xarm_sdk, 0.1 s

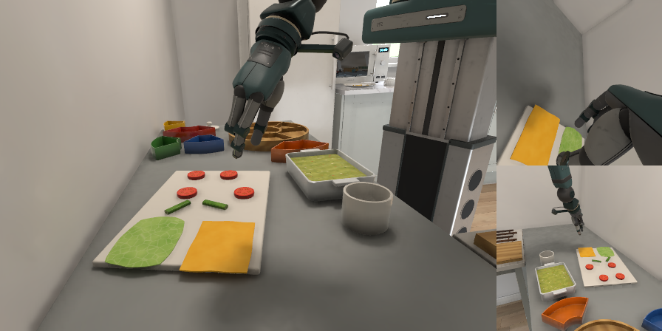R 596 132 168, 15 -25 -96, 82 58 -2, 27, tips 15 16 125, 15 73 126, 6 44 74. Base. Camera 774 486 283, -42 -83 -36, -89 46 -4
arm.set_servo_cartesian([596.0, 132.4, 167.6, -178.8, 16.7, 125.7])
arm.set_gripper_position(242)
arm.move_thumb(15.3, 16.1, 124.9)
arm.move_index(15.3, 73.4, 125.8)
arm.move_middle(6.2, 43.7, 74.1)
base.move(0.0, 0.0, 0.0)

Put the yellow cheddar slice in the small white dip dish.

arm.set_servo_cartesian([617.4, 147.0, 143.6, -171.0, 15.5, 132.4])
arm.set_gripper_position(137)
arm.move_thumb(15.3, 26.1, 124.9)
arm.move_index(15.3, 67.4, 125.8)
arm.move_middle(6.2, 43.7, 74.0)
